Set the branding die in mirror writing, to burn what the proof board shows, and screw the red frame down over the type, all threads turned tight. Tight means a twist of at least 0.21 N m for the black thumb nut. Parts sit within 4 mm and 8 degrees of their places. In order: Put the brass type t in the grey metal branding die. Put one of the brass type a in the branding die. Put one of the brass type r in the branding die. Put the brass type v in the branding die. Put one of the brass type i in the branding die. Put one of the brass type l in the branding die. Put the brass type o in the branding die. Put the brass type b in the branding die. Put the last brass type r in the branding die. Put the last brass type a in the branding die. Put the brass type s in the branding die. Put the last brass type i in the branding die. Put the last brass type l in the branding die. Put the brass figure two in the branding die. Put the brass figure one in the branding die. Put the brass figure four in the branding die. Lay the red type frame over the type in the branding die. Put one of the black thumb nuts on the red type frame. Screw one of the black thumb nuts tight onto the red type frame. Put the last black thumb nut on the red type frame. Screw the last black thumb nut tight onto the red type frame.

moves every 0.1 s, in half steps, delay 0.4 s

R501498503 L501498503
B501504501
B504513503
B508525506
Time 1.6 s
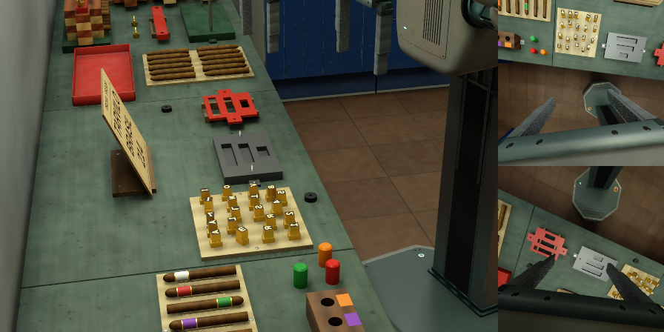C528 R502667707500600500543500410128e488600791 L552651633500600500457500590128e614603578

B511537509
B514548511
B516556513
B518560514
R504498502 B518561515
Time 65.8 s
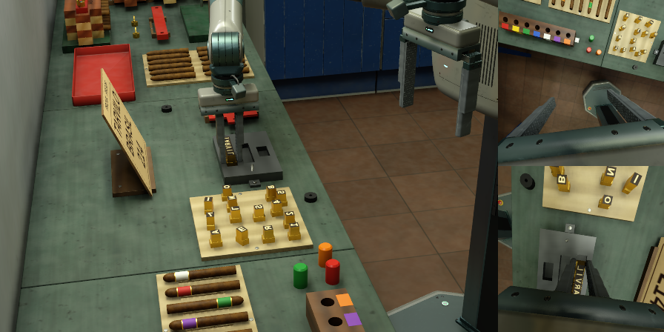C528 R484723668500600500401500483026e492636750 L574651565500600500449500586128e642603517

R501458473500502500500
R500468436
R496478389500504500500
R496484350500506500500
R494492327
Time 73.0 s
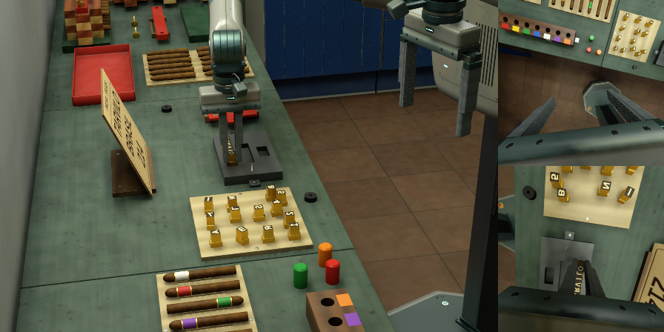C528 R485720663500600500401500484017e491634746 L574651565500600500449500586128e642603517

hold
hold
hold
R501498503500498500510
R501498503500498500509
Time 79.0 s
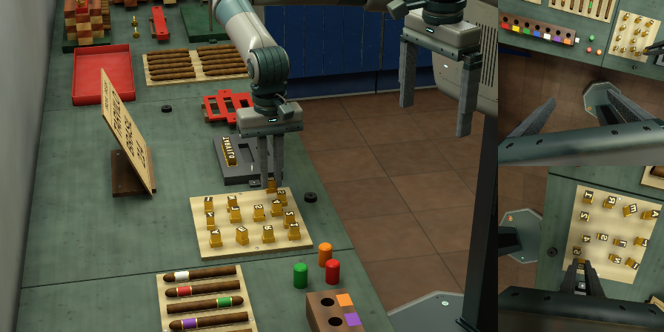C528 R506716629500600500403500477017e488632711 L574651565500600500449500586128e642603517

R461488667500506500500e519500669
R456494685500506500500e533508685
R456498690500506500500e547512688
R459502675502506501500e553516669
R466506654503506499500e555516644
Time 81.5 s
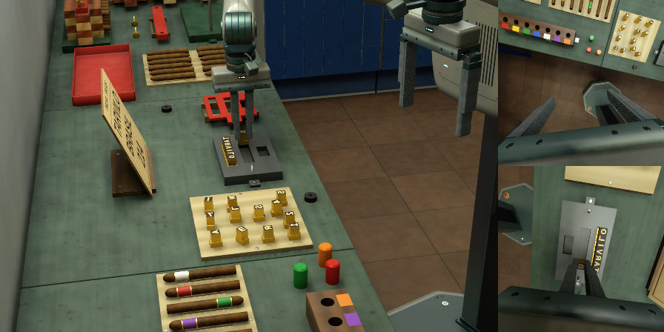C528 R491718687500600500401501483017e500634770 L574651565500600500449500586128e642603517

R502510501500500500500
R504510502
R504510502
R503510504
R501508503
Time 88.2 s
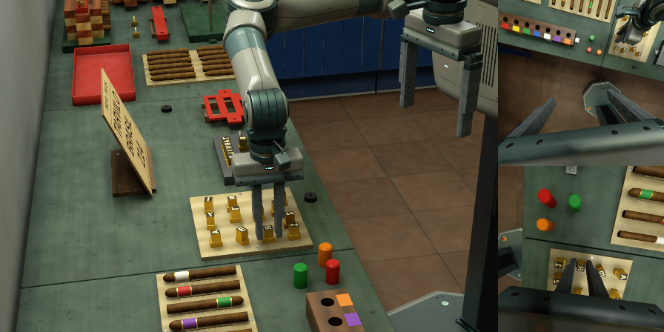C528 R504722588500600500401500483018e499638672 L574651564500600500449500586128e642602517

R501482503
R501466503
R501444503
R502436505
R499442515
R497458530
R492472562
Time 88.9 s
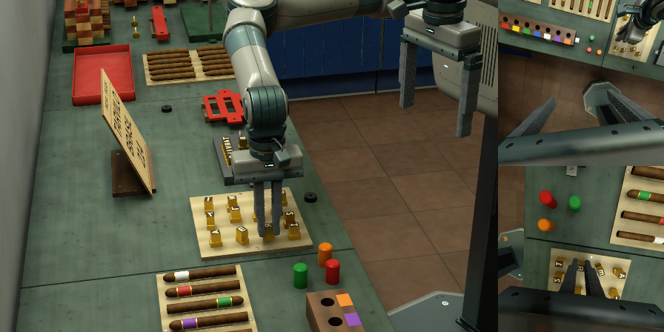C528 R504720588500600500401500483017e499637672 L574651564500600500449500586128e642603517

R490480592
R487484627
R485488653e462482636
R483490670
R481490676
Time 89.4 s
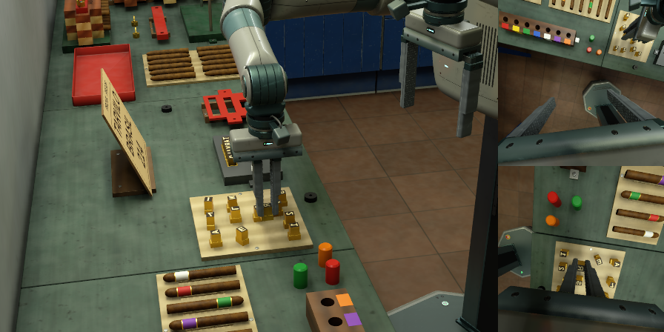C528 R503711593500600500401500483017e497631676 L574651564500600500449500586128e642602517

R482494679
R481496680
R481498680e505498670
R481500680
R482502679
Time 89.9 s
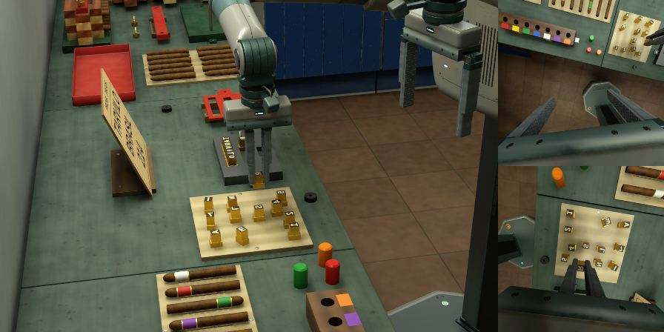C528 R499709623500600499401500483017e489628703 L574651565500600500449500586128e642603517

R484504675
R483504661
R487508640
R491512606e537510597
R495516574
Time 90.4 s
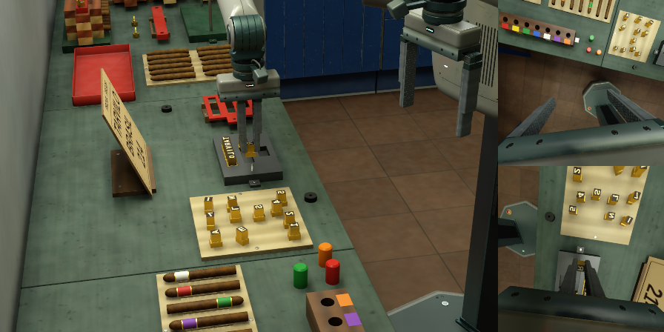C528 R495709657500600499401500483017e490628738 L574651565500600500449500586128e642603517

R496524541
R499532520
R501534507502502501500
R501528503
R502518501
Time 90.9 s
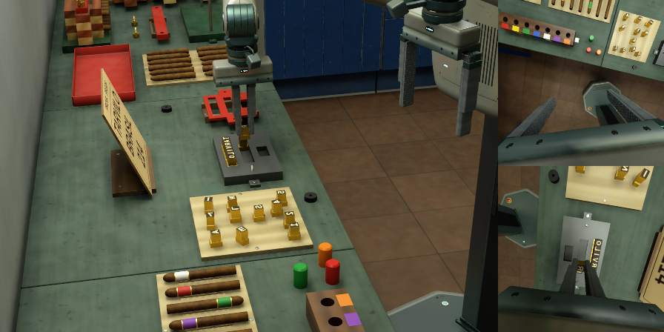C528 R492712681500600499401500483017e498631764 L574651565500600500449500586128e642603517

hold
hold
hold
hold
hold
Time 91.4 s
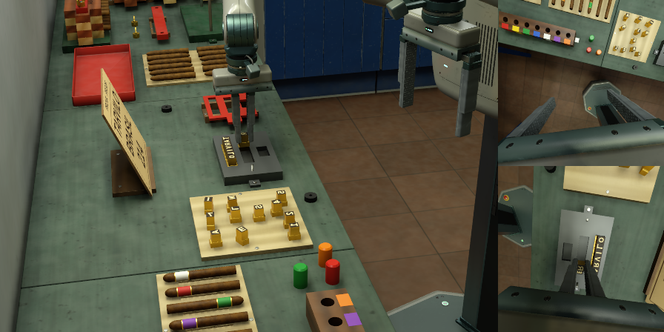C528 R492718682500600500401500484017e498633765 L574651565500600500449500586128e642603517

hold
R504498497
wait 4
R501502503
R499506506
R499510506
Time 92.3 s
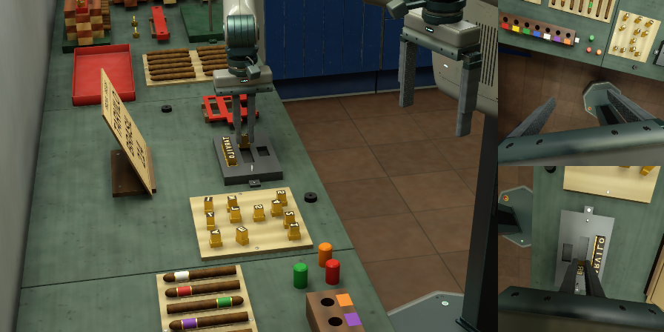C528 R492718682500600500401500484017e498633765 L574651565500600500449500586128e642603517

R500510504
R504510502
R504510502
R504510502
R502510501
R501508503
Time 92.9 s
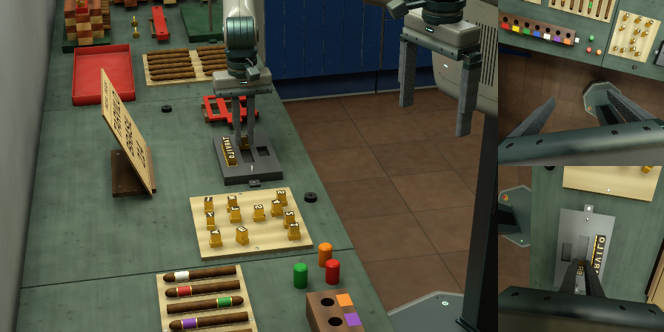C528 R492719683500600500401500484017e498634765 L574651565500600500449500586128e642603517

R501506503
hold
hold
hold
R501500503500500500510
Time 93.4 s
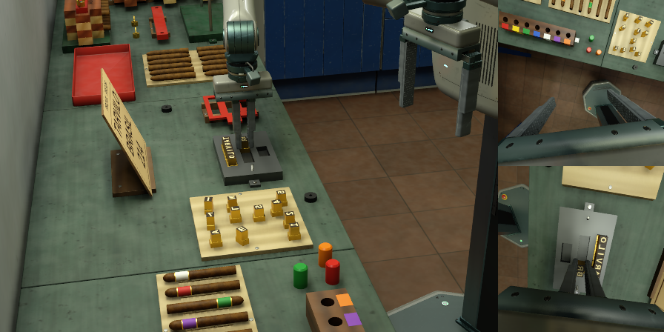C528 R492722683500600500401500484017e498635765 L574651565500600500449500586128e642603517

R501500503500500500509
hold
hold
R503496499
R503482499
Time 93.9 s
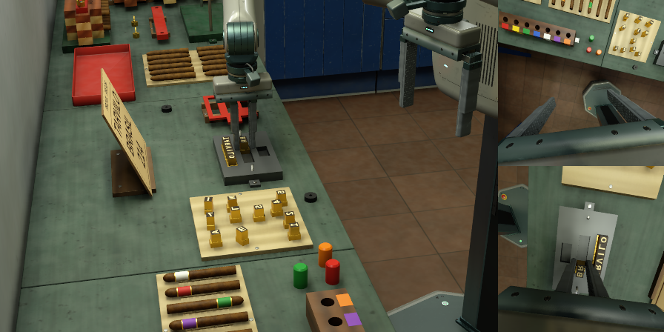C528 R492722683500600500401500484026e498636766 L574651565500600500449500586128e642603517

R503468499
R502454501
R503448499
R501452489
R499462472500498500500e487478468
R493472440e474478439
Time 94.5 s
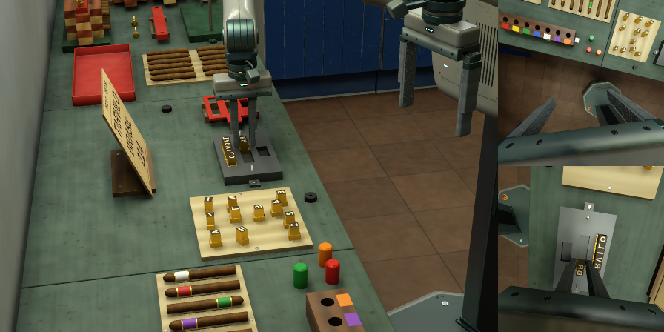C528 R492720683500600500401500484026e498635766 L574651565500600500449500586128e642603517

R488478408500498500500e463480408
R484482372500496500500e454484369
R479484344e453488341
R478488328500496500500e459490326
R477490321500496500500e469494320
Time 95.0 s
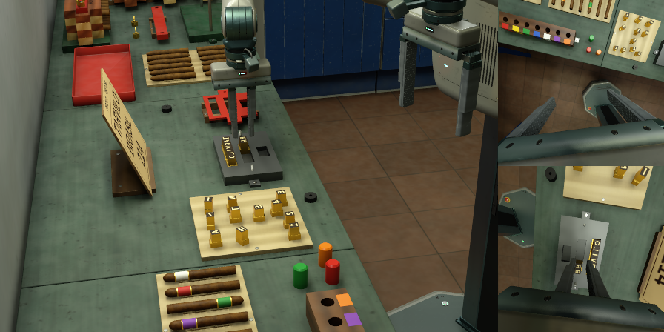C528 R491712678500600500401500483026e497631763 L574651565500600500449500586128e642603517

R478494319499496502500e480500315
R477494318499496502500e492506315
R478498316497496501500e504508317
R477498318497496501500e516514316
R477502318497496501500
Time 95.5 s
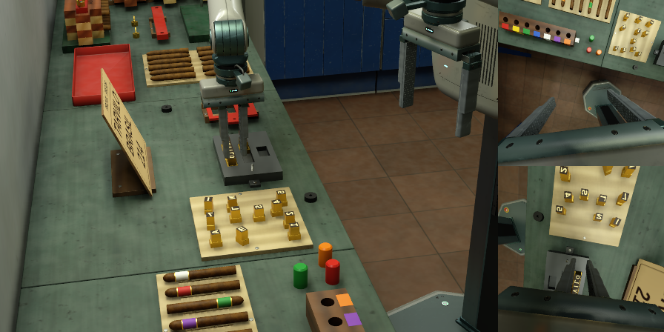C528 R487710647501600501402501481026e489628734 L574651565500600500449500586128e641603517

R477504322498496504500
R478508337498496504500
R480510358498496504500
R484516394
R488518428
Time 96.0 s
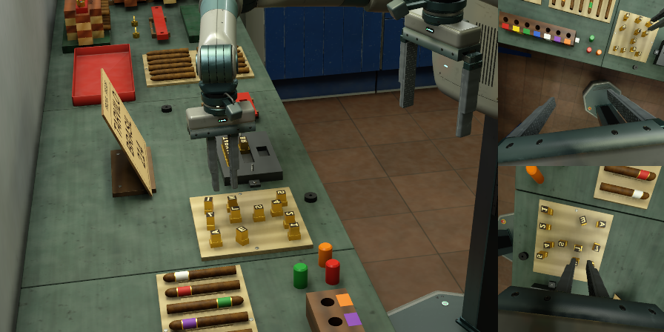C528 R482710611501600501402502478026e490630698 L574651565500600500449500586128e642602517

R493522462
R495520484
R497514496
hold
hold
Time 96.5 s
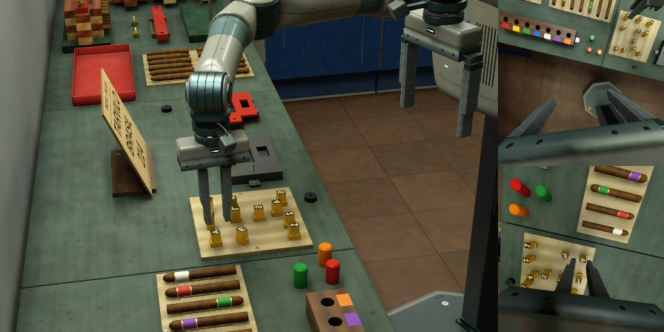C528 R479713587501600501403501476026e500635670 L574651564500600500449500586128e642602517

hold
hold
hold
hold
hold
R502498505
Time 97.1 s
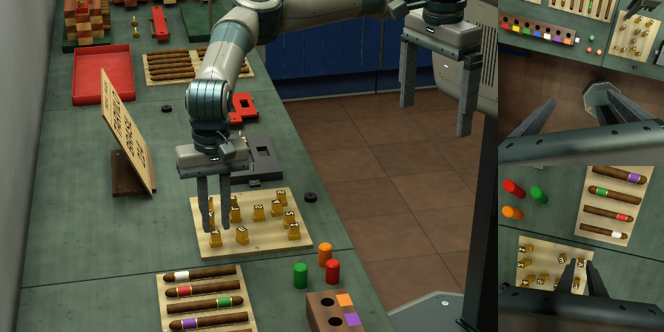C528 R479715585500600500403500476026e501637667 L574651564500600500449500586128e642602517

hold
hold
R500498504
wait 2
R500510504500498500500
R500522504
R502532505
R503534504
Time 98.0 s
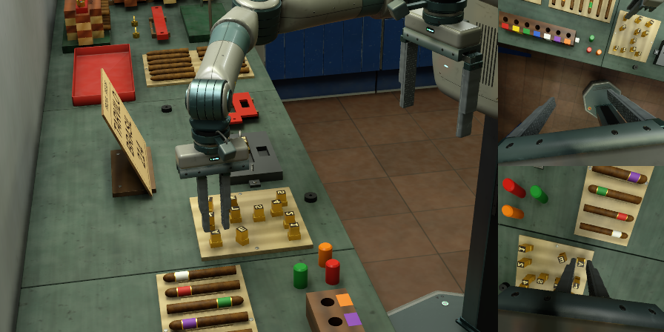C528 R479715585500600500403500476026e501637667 L574651564500600500449500586128e642602517

R501528503
R501520503
R501512503
hold
hold
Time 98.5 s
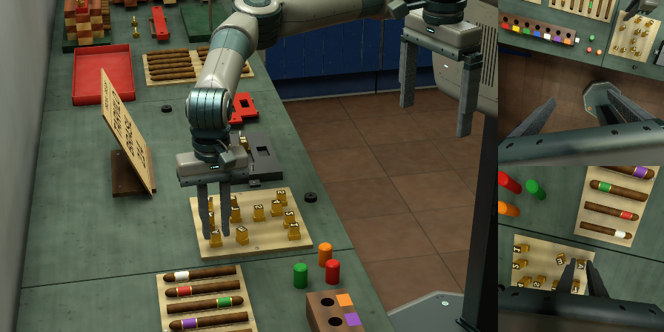C528 R479720586500600500403500475026e501639667 L574651564500600500449500586128e642602517

R501498503498500499474
hold
hold
hold
hold
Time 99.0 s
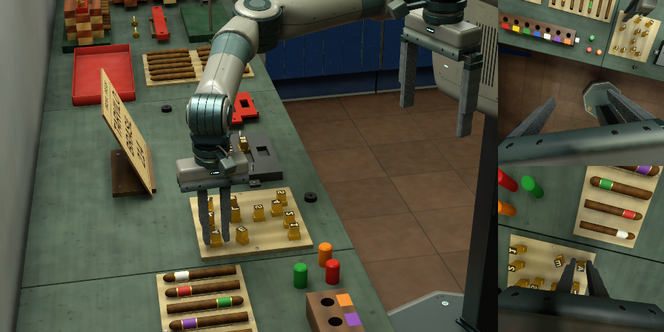C528 R478723586500600500403500475026e501641667 L574651564500600500449500586128e642602517

hold
R503482504
R503464504
R503444504
R502436505
R503444515
R506456531
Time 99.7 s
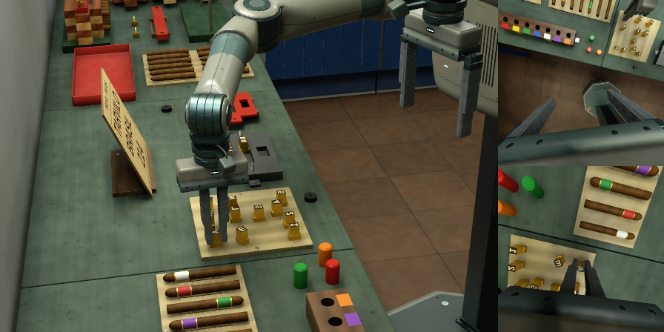C528 R478722586500600500403500475017e501641667 L574651564500600500449500586128e642602517

R511472560
R515478592500502500500
R519484626
R525486649501504498500
R527488666501504498500e461476658
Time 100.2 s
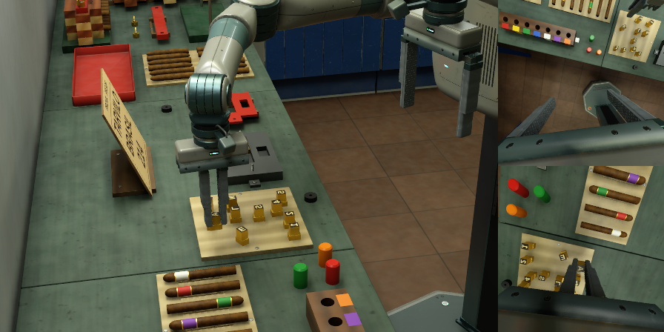C528 R479713587500600500403500475017e500635670 L574651564500600500449500586128e642602517

R531492673501506498500
R532494678
R532496678501506498500
R532498678
R531500677501506498500
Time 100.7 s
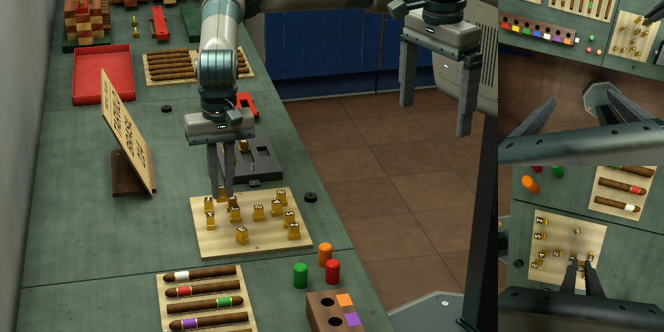C528 R482709610499600499403499477017e491630694 L574651565500600500449500586128e642603517

R531502677e521504665
R531506673503506499500e530504661
R529508658e536506646
R526510638503504499500e538512629
R521512606e533514597
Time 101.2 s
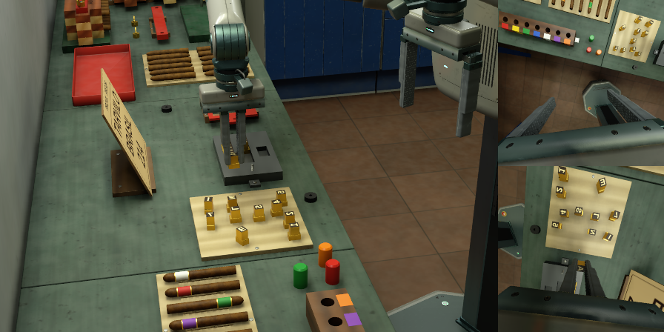C528 R487709643499600499402499480017e489628729 L574651565500600500449500586128e642603517

R513516573501502498500e524514565
R507526542e513514532
R505534521
R502534508
R504530502
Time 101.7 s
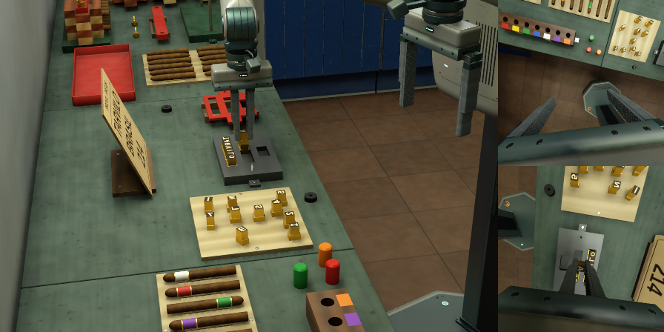C528 R492711673499600499401499483017e495630757 L574651565500600500449500586128e642603517

R502518501
hold
hold
hold
hold
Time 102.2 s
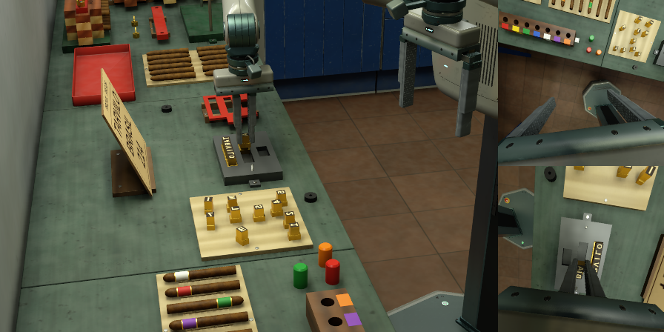C528 R492717678500600500401500483017e496632762 L574651565500600500449500586128e642603517

hold
hold
R504498497
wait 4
R501502503
R502506505
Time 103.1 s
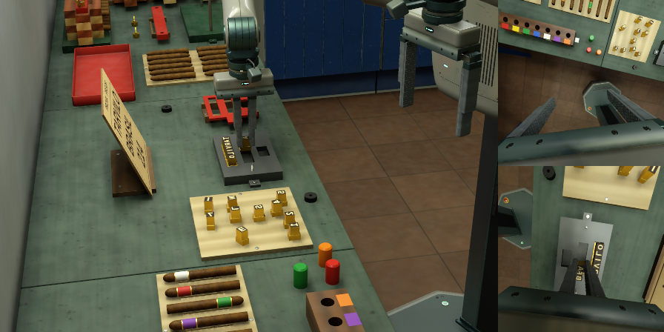C528 R493718678500600500401500484017e496633761 L574651565500600500449500586128e642603517

R499510506
R500510504
R501510503
R504510502
R504510502
R504510502
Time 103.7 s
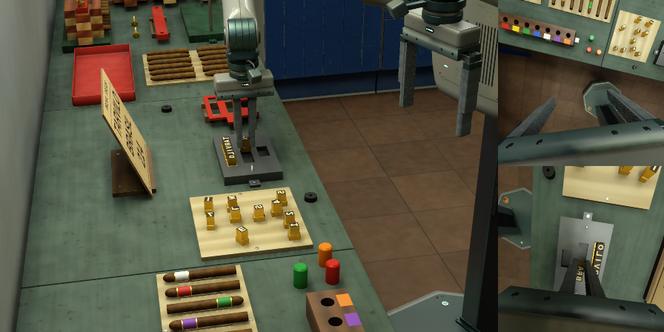C528 R493719678500600500401500483017e496634762 L574651565500600500449500586128e642603517

R501508503
R501506503
R501504503
hold
hold
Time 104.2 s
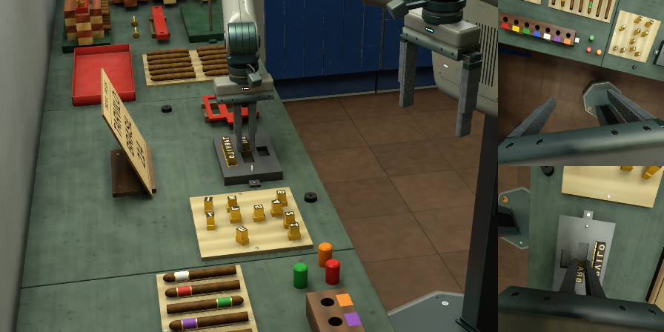C528 R493722679500600500401500483017e496635762 L574651565500600500449500586128e642603517

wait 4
R503500504
hold
hold
R503500504500500500510
R501500503500500500509
hold
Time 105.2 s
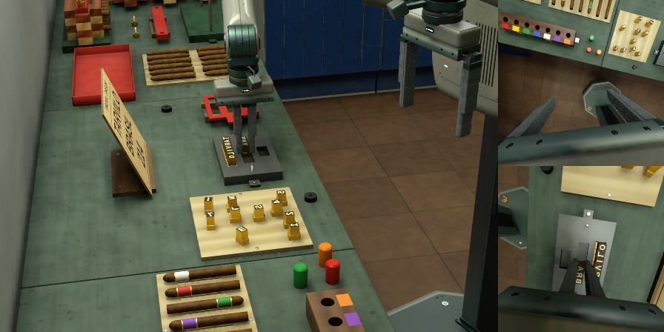C528 R492723679500600500401500483017e496635762 L574651565500600500449500586128e642603517

hold
R503490499
R503474499
R502458501
R502448501
R503448495
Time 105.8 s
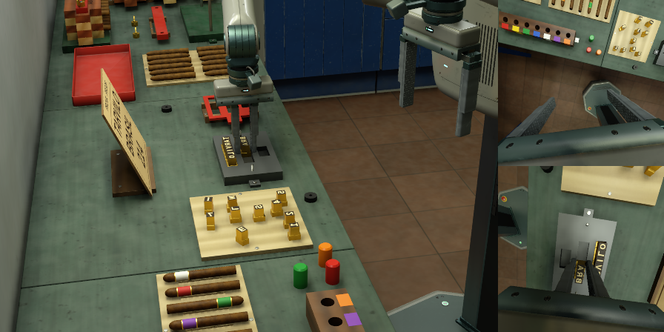C528 R492723679500600500401500483026e496636762 L574651565500600500449500586128e642603517

R503456481
R506464454e482474449
R508472421
R513478385
R517484353
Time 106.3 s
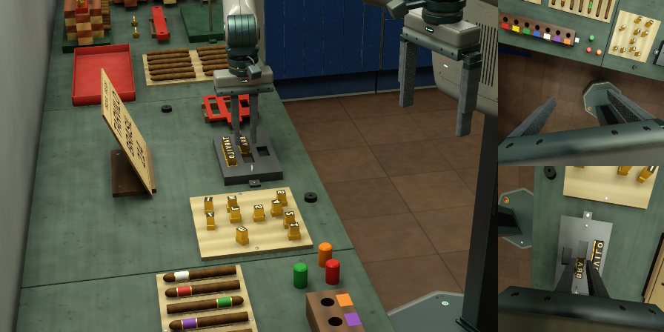C528 R492716679500600499401500483026e497633763 L574651565500600500449500586128e642603517

R518488329
R521490316500498500500e470494310
R521494312e482496307
R522498313e496500308
R521504323e507508320
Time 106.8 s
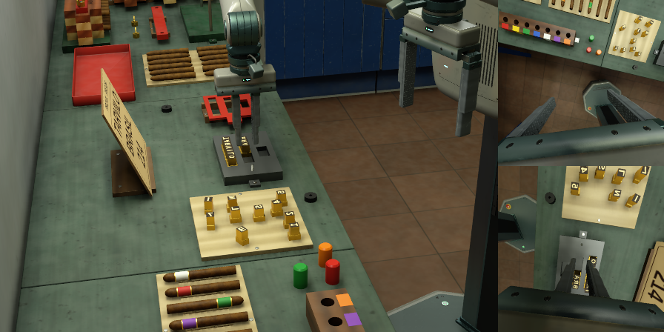C528 R494711663500600500401500483026e492629747 L574651565500600500449500586128e641603517

R517508339e516512338
R515512370
R511518406
R508522443
R502524471
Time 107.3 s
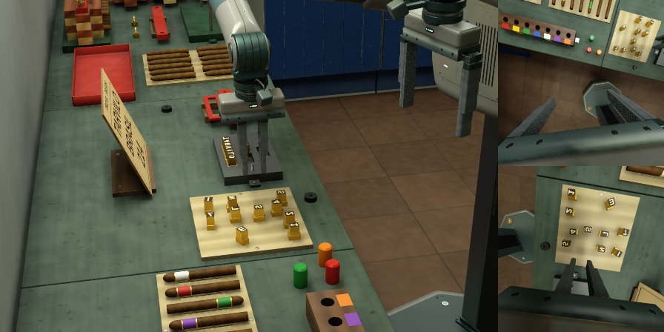C528 R498710627501600501402501483026e489628710 L574651565500600500449500586128e642603517

R501520489
hold
hold
hold
hold
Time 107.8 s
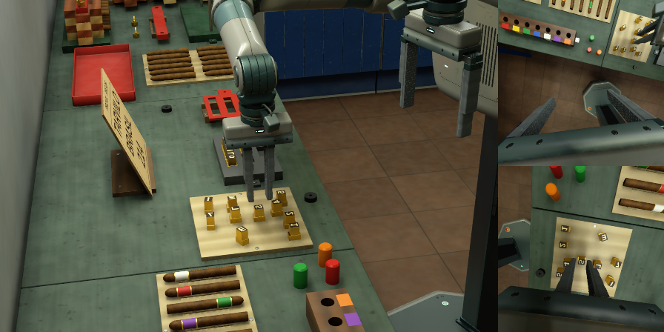C528 R500714608500600501402501483026e492631692 L574651564500600500449500586128e642602517

hold
hold
R500498504
R500496504
hold
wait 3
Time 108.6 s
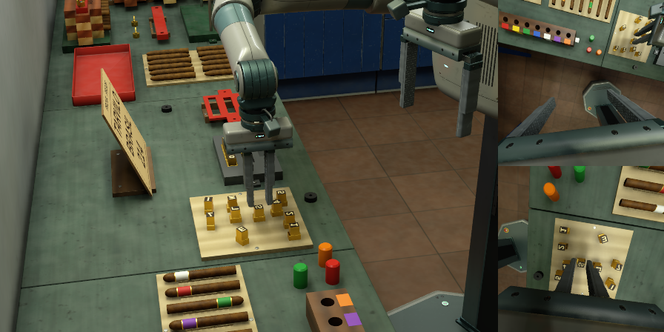C528 R500716608500600500402500483026e492632691 L574651564500600500449500586128e642603517

R500512504500498500500
R498524504500496500500
R500534504
R501534503
R501528503
R501522503
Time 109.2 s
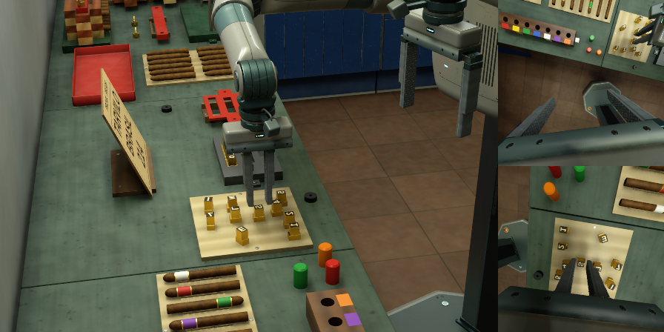C528 R500716608500600500402500482026e491632691 L574651565500600500449500586128e642603517

hold
hold
hold
R501498503500500500474
hold
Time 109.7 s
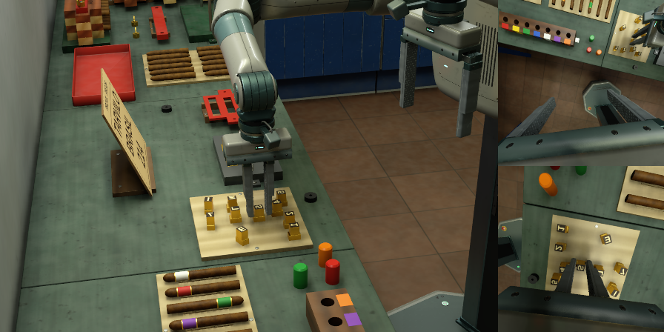C528 R500722608500600500402500481026e491636691 L574651564500600500449500586128e642603517

hold
hold
hold
hold
R502482501
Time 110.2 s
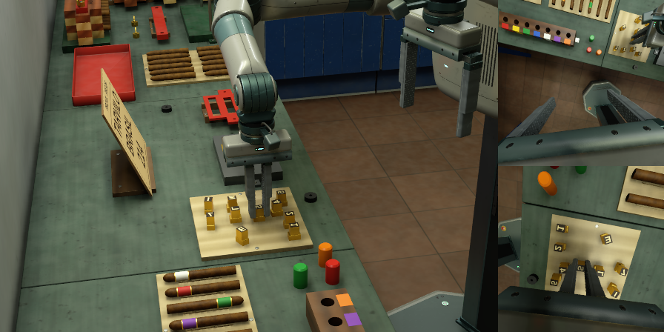C528 R500723608500600500402500481017e491636691 L574651565500600500449500586128e642603517

R502464501
R502446501
R500438504
R501444516
R499454531
R495468561
R492478591500502500500e485482587
R490484626e484486620
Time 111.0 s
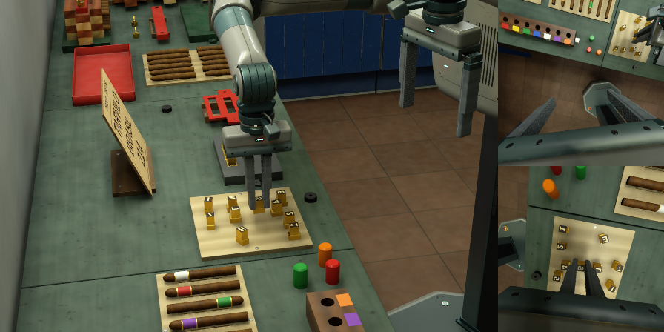C528 R500716608500600500402500481017e491633691 L574651564500600500449500586128e642603517

R489488653e488484643
R488492668
R489494675501502498500
R488498677
R489500675
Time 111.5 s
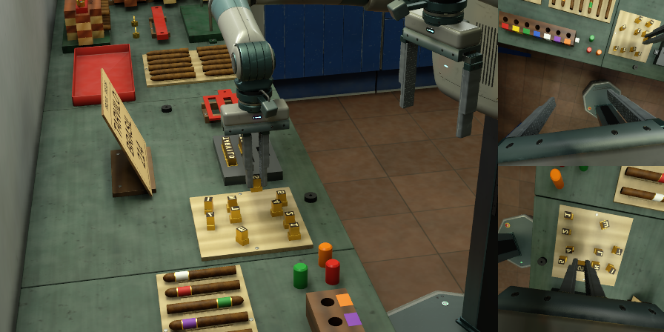C528 R498710620500600500402500481017e489628704 L574651564500600500449500586128e642603517

R489504662503502499500
R491508640502502501500e534510636
R493514607
R497520573
R498528542
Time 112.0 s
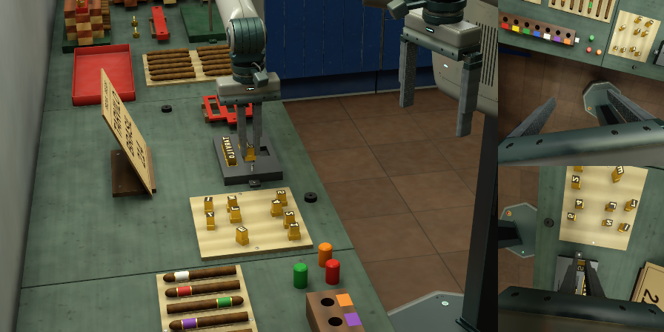C528 R495709653500600499402500482017e490628737 L574651565500600500449500586128e642603517

R500534521
R501534507
R504528502
R502518501
hold
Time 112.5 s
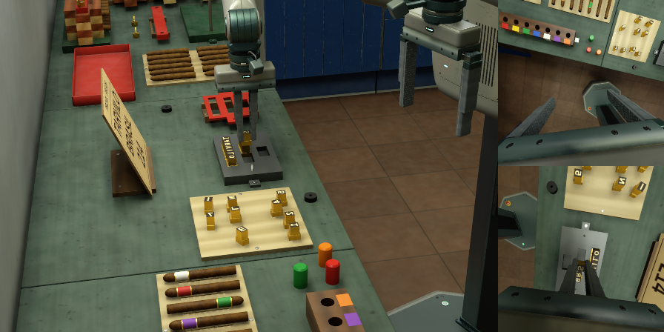C528 R493712673500600500401500483017e495630757 L574651565500600500449500586128e642603517

hold
hold
hold
hold
hold
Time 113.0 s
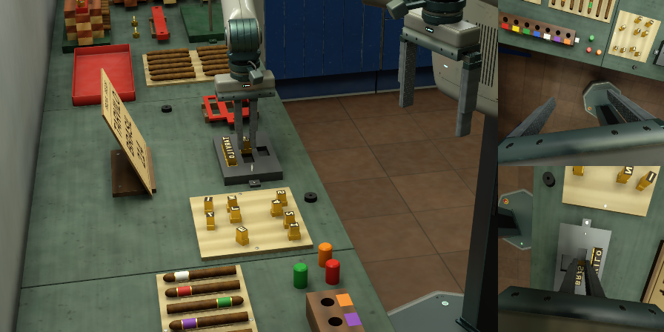C528 R493718674500600500401500483017e495633758 L574651565500600500449500586128e642603517

R504498497
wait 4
R503502504500502500500
R501506507
R501510507
R500510504
